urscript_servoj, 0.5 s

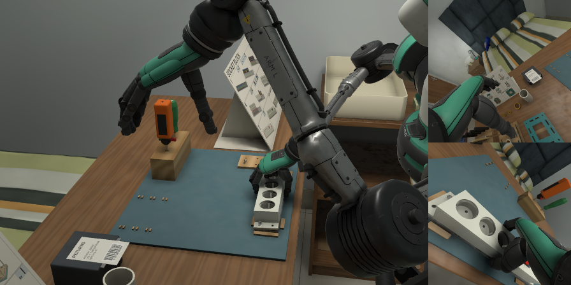R joints 57 67 -88 130 19 -74 75, 393 -217 29, -1 -18 -98, 100 0 -1, 54, tips 15 12 124, 24 81 125, 7 81 125, -10 42 56, -22 41 51. L joints 93 57 -43 98 72 -105 31, 496 299 462, 1 -1 -100, -100 0 -1, 96, tips 15 12 123, 21 -106 124, 4 -106 125, -13 -107 122, -28 -104 102. Torso joints 300. Base. Camera 287 948 775, 20 -87 -45, -98 -20 -3
servoj([1.0030, 1.1653, -1.5277, 2.2768, 0.3370, -1.2839, 1.3012]) # right
rq_move(111) # right
set_thumb([0.015, 0.012, 0.124]) # right
set_index([0.024, 0.081, 0.125]) # right
set_middle([0.007, 0.081, 0.125]) # right
set_ring([-0.010, 0.042, 0.056]) # right
set_little([-0.022, 0.041, 0.051]) # right
servoj([1.6267, 0.9876, -0.7573, 1.7133, 1.2518, -1.8361, 0.5412]) # left
rq_move(0) # left
set_thumb([0.015, 0.012, 0.123]) # left
set_index([0.021, -0.106, 0.124]) # left
set_middle([0.004, -0.106, 0.125]) # left
set_ring([-0.013, -0.107, 0.122]) # left
set_little([-0.028, -0.104, 0.102]) # left
set_torso([0.300])
set_base([0.000, 0.000, 0.0000])

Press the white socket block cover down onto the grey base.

servoj([0.9682, 1.1791, -1.5451, 2.3018, 0.2232, -1.2769, 1.3601]) # right
rq_move(150) # right
set_thumb([0.016, 0.038, 0.119]) # right
set_index([0.023, 0.067, 0.123]) # right
set_middle([0.006, 0.068, 0.122]) # right
set_ring([-0.010, 0.043, 0.055]) # right
set_little([-0.021, 0.041, 0.051]) # right
servoj([1.6268, 0.9869, -0.7577, 1.7123, 1.2513, -1.8359, 0.5407]) # left
set_base([0.000, 0.000, 0.0001])
